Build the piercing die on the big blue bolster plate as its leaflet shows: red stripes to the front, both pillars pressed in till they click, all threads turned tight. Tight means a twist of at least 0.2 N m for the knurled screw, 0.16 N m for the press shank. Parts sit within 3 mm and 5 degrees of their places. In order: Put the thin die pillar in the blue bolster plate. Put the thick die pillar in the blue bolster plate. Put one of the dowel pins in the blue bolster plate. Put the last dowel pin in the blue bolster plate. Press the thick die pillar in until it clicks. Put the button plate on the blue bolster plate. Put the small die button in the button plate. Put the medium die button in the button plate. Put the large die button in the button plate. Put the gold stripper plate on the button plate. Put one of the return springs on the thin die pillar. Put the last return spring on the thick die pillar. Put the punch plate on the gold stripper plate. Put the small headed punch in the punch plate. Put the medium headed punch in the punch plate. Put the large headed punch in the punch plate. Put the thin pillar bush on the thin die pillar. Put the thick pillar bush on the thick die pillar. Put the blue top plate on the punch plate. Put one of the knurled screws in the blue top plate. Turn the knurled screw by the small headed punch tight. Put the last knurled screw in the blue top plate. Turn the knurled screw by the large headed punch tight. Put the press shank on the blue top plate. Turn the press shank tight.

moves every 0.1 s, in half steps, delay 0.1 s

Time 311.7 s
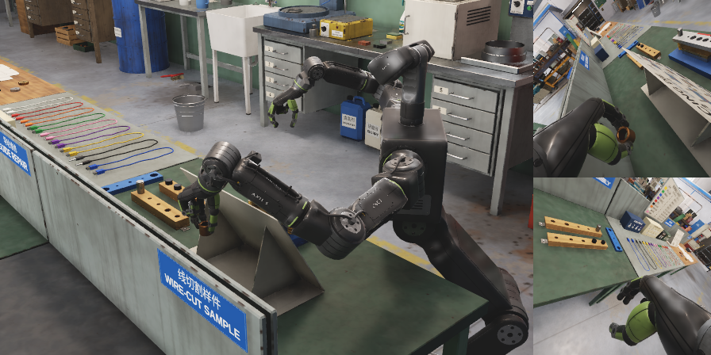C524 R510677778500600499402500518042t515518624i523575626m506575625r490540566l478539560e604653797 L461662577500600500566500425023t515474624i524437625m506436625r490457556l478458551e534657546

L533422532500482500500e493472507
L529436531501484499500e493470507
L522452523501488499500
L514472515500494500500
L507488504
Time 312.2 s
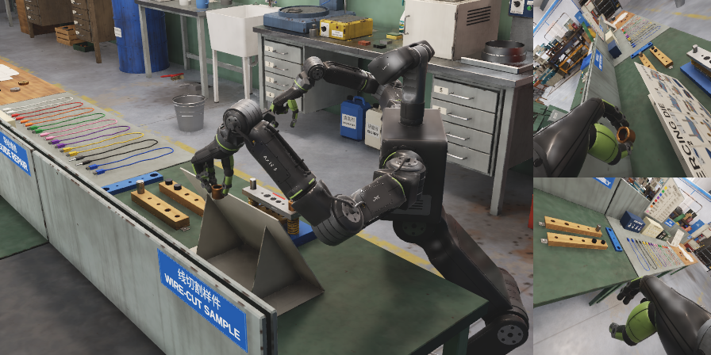C524 R510677778500600499402500518042t515518624i523575626m506575625r490540566l478539560e604653797 L468646584500600500576500435023t515474624i524437625m506436625r490457556l478458551e533651548

hold
hold
hold
B500498501
B501494504
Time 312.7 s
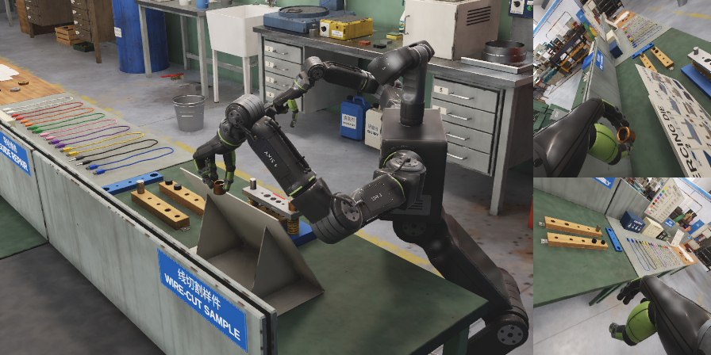C524 R510677778500600499402500518042t515518624i523575626m506575625r490540566l478539560e604653797 L468645585500600500577500436023t515474624i524437625m506436625r490457556l478458551e532651548

B502487509
R501500504 B502480513
L502494509 B503473517
B504466521
B505460526
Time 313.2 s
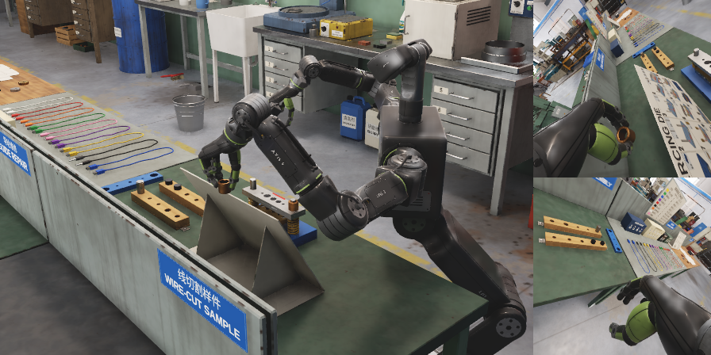C524 R506677784500600500401500513042t515518624i523575626m506575625r490540566l478539560e597653810 L473645589500600500579500439023t515474624i524437625m506436625r490457556l478458551e539650557

B506455529
L501498502500498500500 B506450532
B507446535
B508442538
B509439540
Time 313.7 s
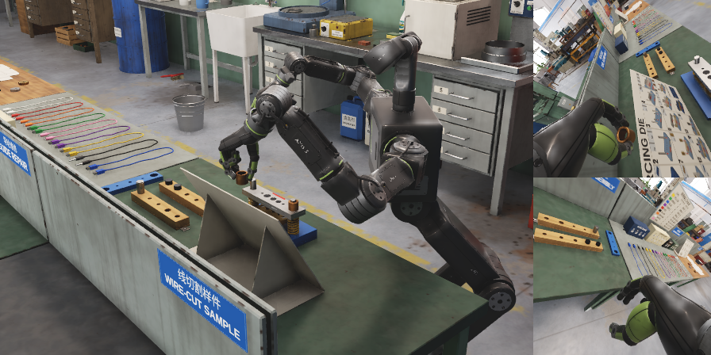C524 R492677798500600500400500501042t515518624i523575626m506575625r490540566l478539560e578653837 L483645601500600500587500450023t515474624i524437625m506436625r490457556l478458551e554651578

B509437541
B509435542
B509434543
B509433543
B509434542
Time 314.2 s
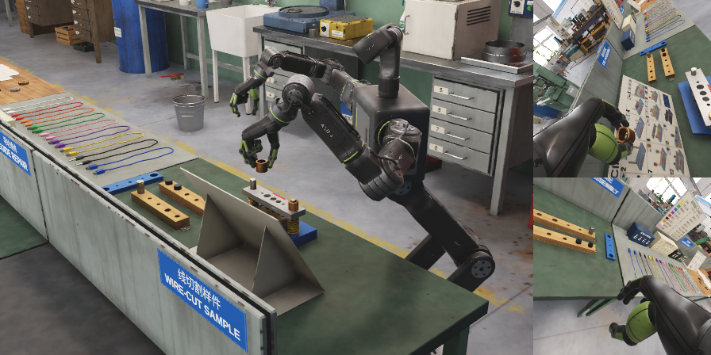C524 R472677815500600499401500485042t515518624i523575626m506575625r490540566l478539560e550653867 L494645619500600500594500465023t515474624i524437625m506436625r490457556l478458551e568651608

B509435542
B509437541
B508440539
L501498497 B508444536
Lt500489497 B507447534
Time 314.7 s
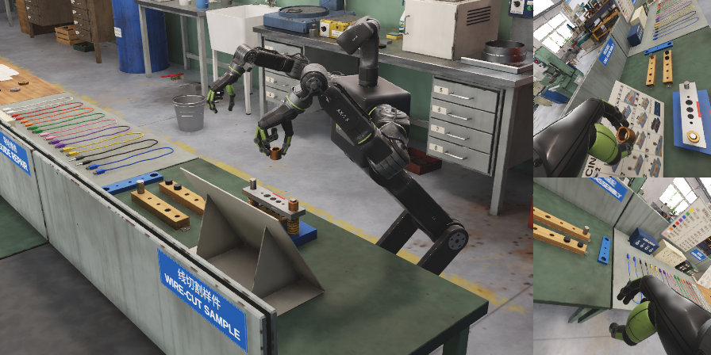C524 R451677828500600499404500471042t515518624i523575626m506575625r490540566l478539560e526653887 L502644637500600500598500478023t515474624i524437625m506436625r490457556l478458551e576651633

B506452531
B505457528
B505463524
B504469520
B503475516
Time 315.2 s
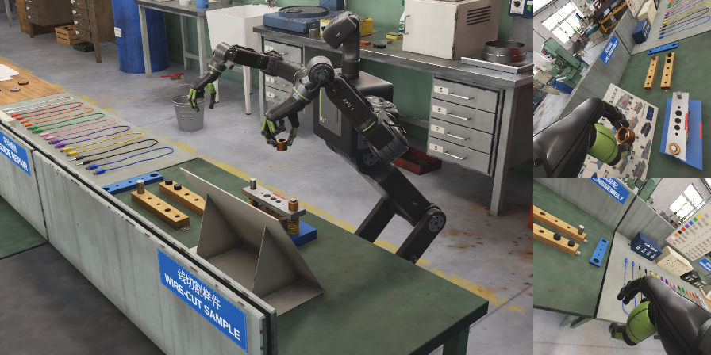C524 R432677836500600499408500460042t515518624i523575626m506575625r490540566l478539560e497653904 L506644652500600500600500490023t514474624i524437625m506436625r490457556l478458551e580651659

B502482512
B501489507
hold
hold
hold
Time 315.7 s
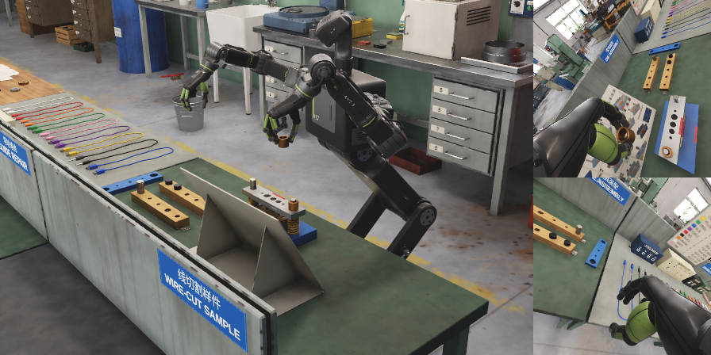C524 R428677837500600499410500457042t515518624i523575626m506575625r490540566l478539560e492653907 L507644656500600500600500493023t514474624i524437625m506436625r490457556l478458551e581651664

hold
hold
hold
hold
hold
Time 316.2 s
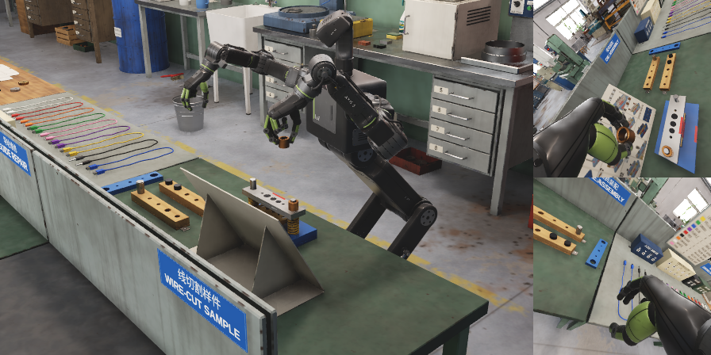C524 R428677837500600499410500457042t515518624i523575626m506575625r490540566l478539560e492653907 L507644656500600500600500493023t514474624i524437625m506436625r490457556l478458551e580651663

hold
L494512517500504500500
L483530537500508500500
L473548554500510500500
L466558565500512500500t502488498m501505498
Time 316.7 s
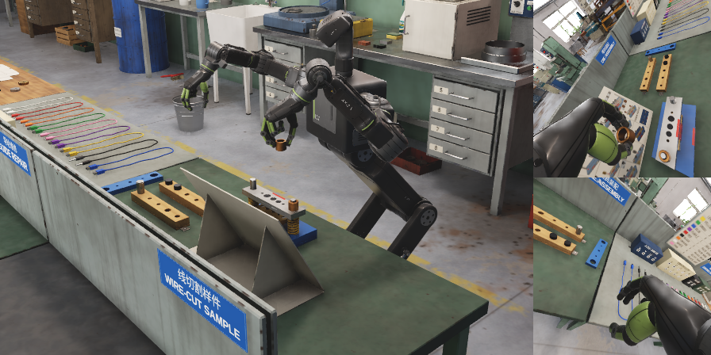C524 R428677837500600499410500457042t515518624i523575626m506575625r490540566l478539560e492653907 L503651663500600500599500489023t514474624i524437625m506436625r490457556l478458551e581654663

L465564571500514500500
L463564573500516500500
L463564573500516502500
L463566571500516502500
L465566571502514500500
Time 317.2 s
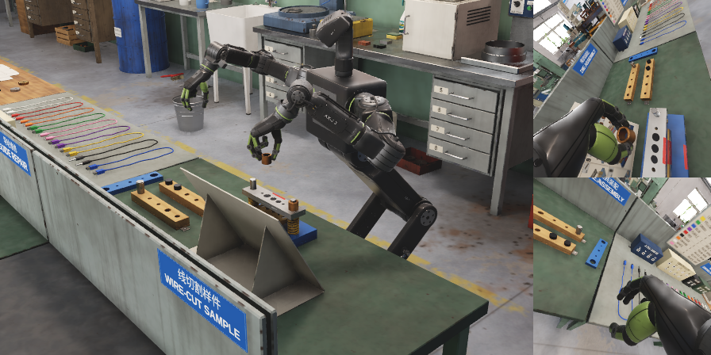C524 R428677837500600499410500457042t515518624i523575626m506575625r490540566l478539560e492653907 L493670682500600499597500474023t514474624i524437625m507436625r490457556l478458551e578661663

L465564571502514500500e474522503
L470554563500512502500
L477544552500510502500
L484530534500508500500
L490518519500506500500
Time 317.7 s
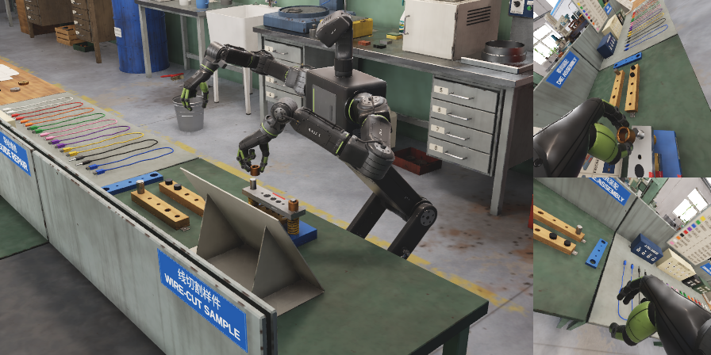C524 R428677837500600499410500457042t515518624i523575626m506575625r490540566l478539560e492653907 L485683697500600500594500465023t514474624i524437625m507436625r490457556l478458551e572666664

L497508508
hold
hold
L502496500
Lt503488497m499505498
hold
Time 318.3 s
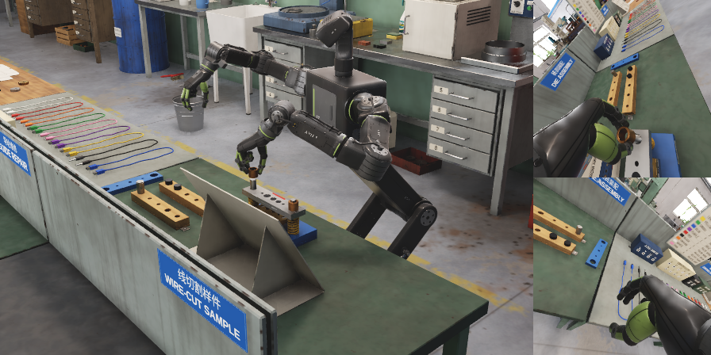C524 R428677837500600499410500457042t515518624i523575626m506575625r490540566l478539560e492653907 L484685699500600500593500463023t514474624i524437625m507436625r490457556l478458551e571668665

hold
hold
L502500500
L500502502
L500504502
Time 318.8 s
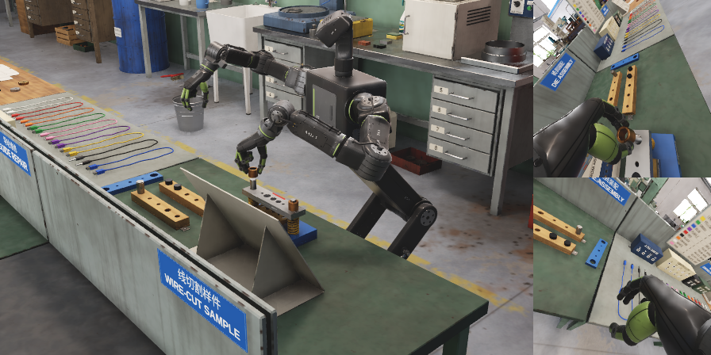C524 R428677837500600499410500457042t515518624i523575626m506575625r490540566l478539560e492653907 L484685699500600500593500463023t516474624i524437626m506436625r490457556l478458551e570668665

L500504500
L502504500
L502506500t500488497
L502508500
L502508500
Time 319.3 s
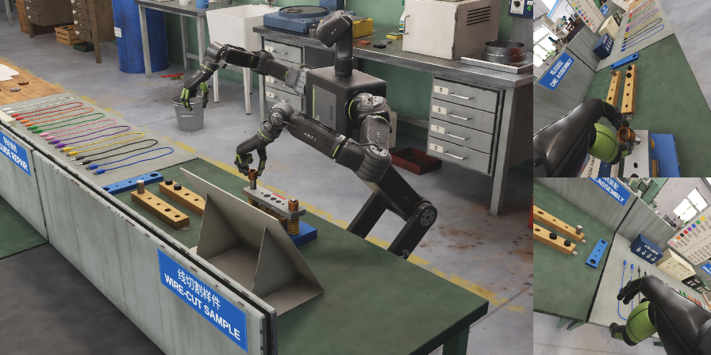C524 R428677837500600499410500457042t515518624i523575626m506575625r490540566l478539560e492653907 L483687699500600500593500463023t516474624i524437626m506436625r490457556l478458551e571668665

L504508499
L504508499
L502508500
L502508500
L502508502
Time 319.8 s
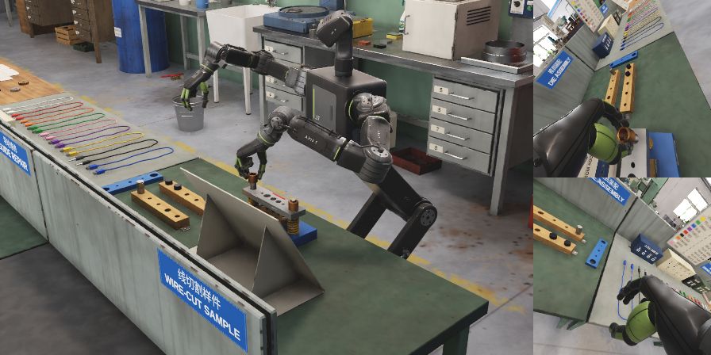C524 R428677837500600499410500457042t515518624i523575626m506575625r490540566l478539560e492653907 L484690699500600500593500463023t515474624i524437625m506436625r490457556l478458551e572670665

L502506502
L502508500
L502508500
L502508500
L502508500
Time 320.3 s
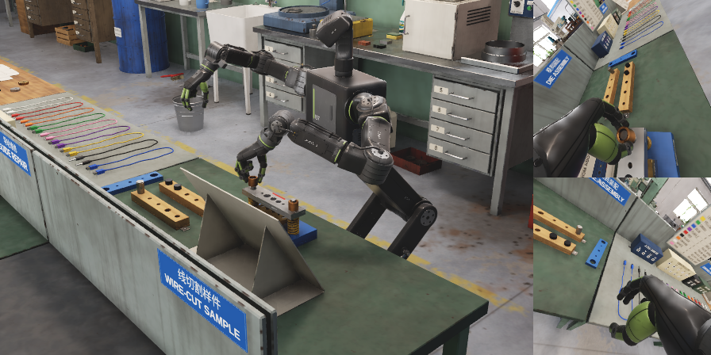C524 R428677837500600499410500457042t515518624i523575626m506575625r490540566l478539560e492653907 L484693699500600500593500463023t515474624i524437625m506436625r490457556l478458551e572671665

L502508500
L502508500
L502506500
hold
hold
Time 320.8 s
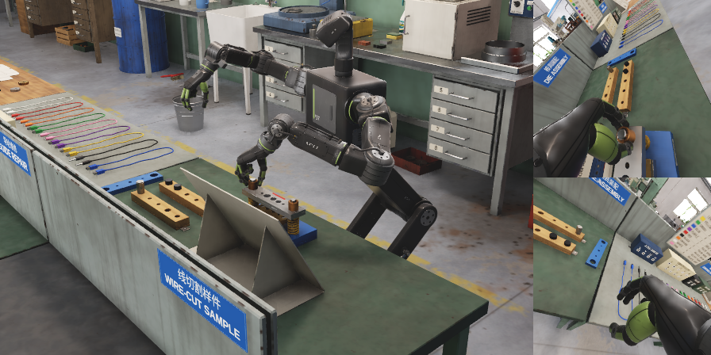C524 R428677837500600499410500457042t515518624i523575626m506575625r490540566l478539560e492653907 L483695699500600500593500463023t515474624i524437625m506436625r490457556l478458551e573672665

hold
Lt500494499i500503499m500502499
Lt501500500i500500501m500501500
Lt500502500i500498500m500498500
Lt500504500i500496500m500496500
Lt500509500i500488499m500489500r500501502l500501501
Lt500507500r501503503l501503503
Lt500503500i500493500m500494500r500502506l500501504
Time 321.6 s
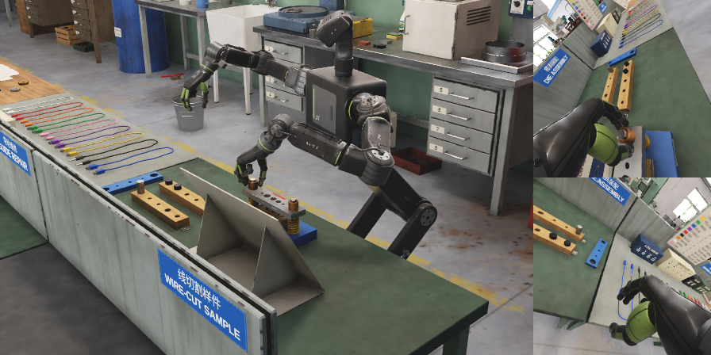C524 R428677837500600499410500457042t515518624i523575626m506575625r490540566l478539560e492653907 L483695699500600500593500463038t515481625i524428625m506428625r490458557l478459552e573672665

Lt500499500r500501504l500501503
Ll500499504
Li500501500r500500502l501501504
Lr500500502l501501504
Lr500500502
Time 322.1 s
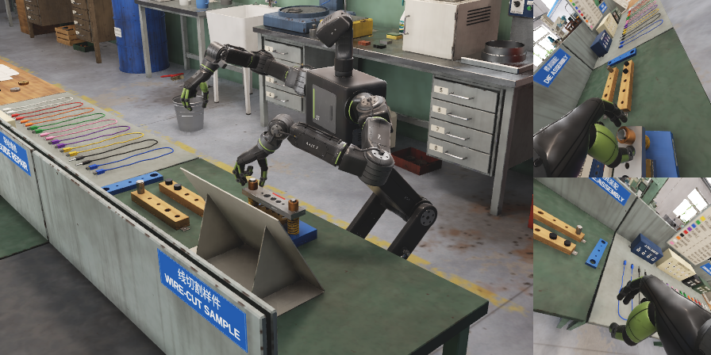C524 R428677837500600499410500457042t515518624i523575626m506575625r490540566l478539560e492653907 L483695699500600500593500463042t515482625i524424626m506424625r490460563l478461558e573672665

Lr500500502
Rt504502501i501504500m500501500 Lr500500502
Rt529516498i502522498m500512502r500499505l501500501 Lr500500502
Rt549538486i502542491m500534502r498509534l500500514
Rt547556468i502555478m499557491r493551553l492523540
Rt519563457i501541477m498558479r493595530l481565536
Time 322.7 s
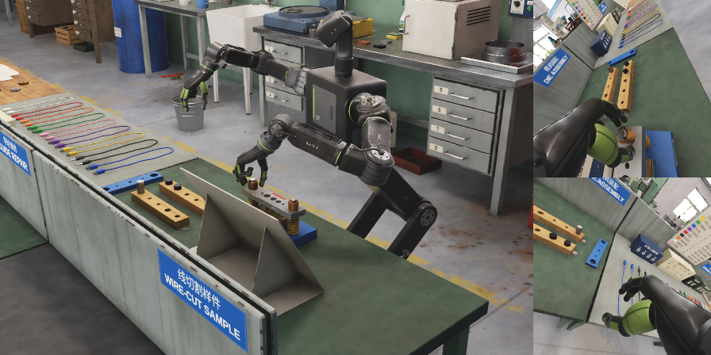C524 R428677837500600499410500457046t556543618i526608621m506600629r489542590l479538570e492653907 L483695699500600500593500463042t515482625i524425626m506424625r490460566l479461560e573672665

Rt491551462i500521484r495587500l481581508
Rt484529479i500507493m499516488r499548482l489558485
Rt491509494i499499502m500503497l498522485
Rt498494506i494478518m499480513r500494504l500503496
Rt495479513i490445527m499432516r502454517l502480511
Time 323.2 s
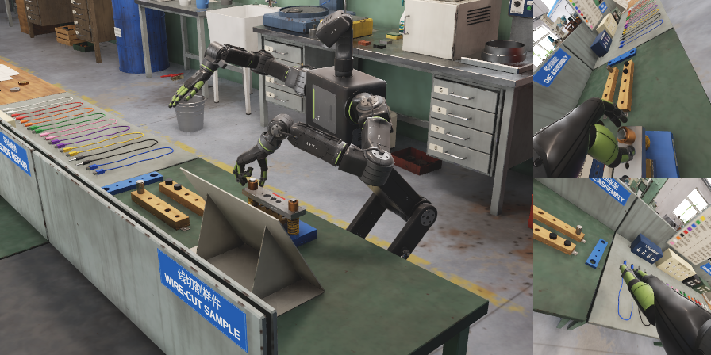C524 R428677837500600499410500457026t559602575i526638603m504647608r483638604l460619590e492653907 L483695699500600500593500463042t515482625i524425626m506424625r490460566l479461560e573672665

Rt485466512i493423520m501404484r505414496l510440509
Rt472457502i498435505m503424456r507417458l516424480
Rt471462495i500465496m503466457r505453451l514446460
Rt480478494i500487497l509481463
Rt491490497i500495499m500498493r500499492
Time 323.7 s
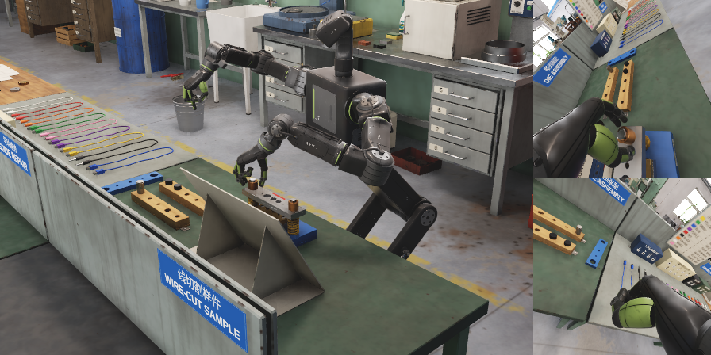C524 R428677837500600499410500457000t532556586i517553626m506545583r490541578l475540577e492653907 L483695699500600500593500463042t515482625i524425626m506424625r490460566l479461560e573672665

Rt496497497i501495498m500500495r500500495l500500494
R497504490t498498498i500498500r500501495 L504486501
R487516476499502504500t498498498i500501501 L504464501
R474530457497504506500i500499500 L511450489500490500500
R462542439497504508500i500499500 L526448466500476500500
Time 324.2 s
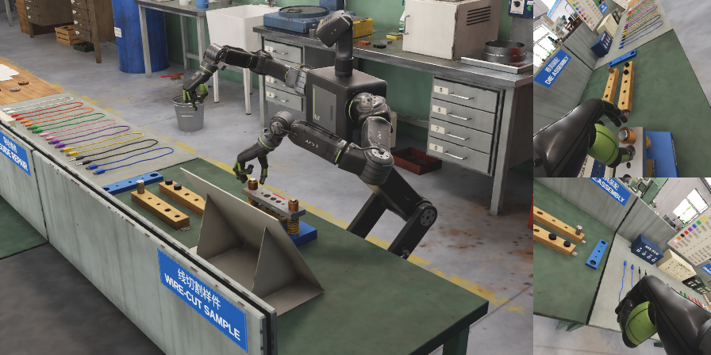C524 R426679834499600499410499457000t521545581i517549625m506544574r490540566l477538560e491653906 L484692699500600500593500463042t515482625i524425626m506424625r490460566l479461560e572670665

R454548429495506511500 L540456448500468500500
R454550425496506513500 L545468442500466500500
R456550425496506513500 L547478441500464500500
R454550427496506513500 L545482442500464500500
R452552428496506513500e452506440 L545484444500466500500
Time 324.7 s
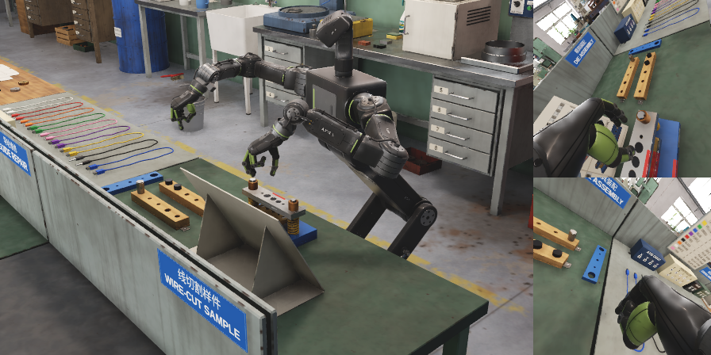C524 R412694813489599495408488462000t521544580i517548625m506544574r490540566l477538560e475654892 L494682685500600500600500495042t515482625i524425626m506424625r490460566l479461560e587664663

R452552428496506513500 L545484444500466500500
R452550428496504513500 L545486444500464500500
R452552428496504513500 L545486444500464500500
R455548431496506513500 L543486448500468498500
R460540441497506510500 L538486455498472498500
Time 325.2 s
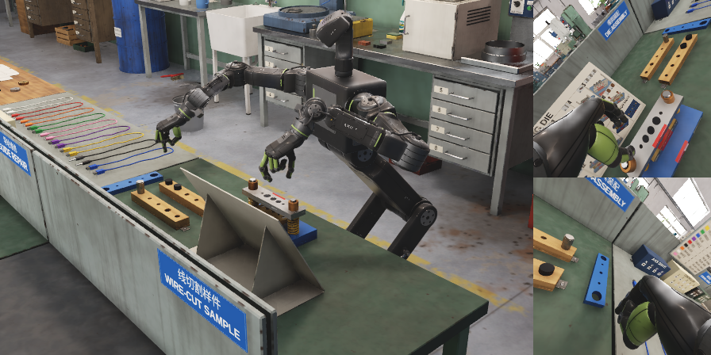C524 R400708795480598493408479466000t521544580i517548625m506544574r490540566l477538560e465658877 L505678670500600501597500525042t515482625i524425626m506424625r490460566l479461560e598661664

R468530456497504508500 L527488464498476500500
R478520471497502506500e489512465 L519492477500484500500
R488510485499502504500e493504477 L513494488500492500500
R495502495e496500488
L502498502
